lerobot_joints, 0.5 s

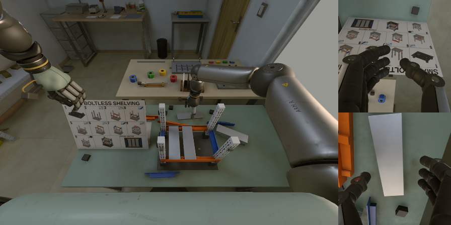R joints 91 16 -117 64 -66 13 135, 635 -150 793, 0 0 -100, 100 9 0, 85, tips 0 -52 145, 23 51 147, 0 51 147, -23 51 147. L joints 158 55 -143 116 -84 33 45, 433 370 1092, 0 0 -100, 2 100 0, 17, tips 0 18 145, 23 -16 146, 0 -16 147, -23 -16 146. Torso joints 699. Base. Head 0 52. Camera 130 1 1418, 62 0 -79, 0 -100 0
{"right_j1.pos": 91.3, "right_j2.pos": 15.8, "right_j3.pos": -117.0, "right_j4.pos": 63.7, "right_j5.pos": -66.2, "right_j6.pos": 12.7, "right_j7.pos": 135.0, "right_grip.pos": 68, "right_thumb_x.pos": 0.0, "right_thumb_y.pos": -52.4, "right_thumb_z.pos": 144.8, "right_index_x.pos": 23.0, "right_index_y.pos": 50.6, "right_index_z.pos": 146.6, "right_middle_x.pos": 0.0, "right_middle_y.pos": 50.6, "right_middle_z.pos": 146.9, "right_ring_x.pos": -23.0, "right_ring_y.pos": 50.7, "right_ring_z.pos": 146.8, "left_j1.pos": 157.7, "left_j2.pos": 55.4, "left_j3.pos": -142.6, "left_j4.pos": 116.5, "left_j5.pos": -83.8, "left_j6.pos": 32.7, "left_j7.pos": 45.1, "left_grip.pos": 13, "left_thumb_x.pos": 0.0, "left_thumb_y.pos": 18.1, "left_thumb_z.pos": 144.7, "left_index_x.pos": 23.0, "left_index_y.pos": -16.4, "left_index_z.pos": 146.1, "left_middle_x.pos": 0.0, "left_middle_y.pos": -16.2, "left_middle_z.pos": 146.7, "left_ring_x.pos": -23.0, "left_ring_y.pos": -16.0, "left_ring_z.pos": 146.3, "t1.pos": 698.5, "forward.pos": 0.0, "left.pos": 0.0, "turn_left.pos": 0.0, "pan.pos": -0.1, "tilt.pos": 51.6}

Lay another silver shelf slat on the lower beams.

{"right_j1.pos": 90.8, "right_j2.pos": 15.6, "right_j3.pos": -117.0, "right_j4.pos": 63.2, "right_j5.pos": -65.8, "right_j6.pos": 12.5, "right_j7.pos": 134.9, "right_grip.pos": 68, "right_thumb_x.pos": 0.0, "right_thumb_y.pos": -52.9, "right_thumb_z.pos": 144.7, "right_index_x.pos": 23.0, "right_index_y.pos": 50.4, "right_index_z.pos": 146.5, "right_middle_x.pos": 0.0, "right_middle_y.pos": 50.4, "right_middle_z.pos": 146.8, "right_ring_x.pos": -23.0, "right_ring_y.pos": 50.6, "right_ring_z.pos": 146.7, "left_j1.pos": 157.7, "left_j2.pos": 55.5, "left_j3.pos": -142.6, "left_j4.pos": 116.5, "left_j5.pos": -83.8, "left_j6.pos": 32.6, "left_j7.pos": 45.1, "left_grip.pos": 13, "left_thumb_x.pos": 0.0, "left_thumb_y.pos": 18.1, "left_thumb_z.pos": 144.8, "left_index_x.pos": 23.0, "left_index_y.pos": -17.2, "left_index_z.pos": 146.0, "left_middle_x.pos": 0.0, "left_middle_y.pos": -16.1, "left_middle_z.pos": 146.7, "left_ring_x.pos": -23.0, "left_ring_y.pos": -16.3, "left_ring_z.pos": 146.7, "t1.pos": 698.5, "forward.pos": 0.0, "left.pos": 0.1, "turn_left.pos": 0.0, "pan.pos": -0.1, "tilt.pos": 51.6}
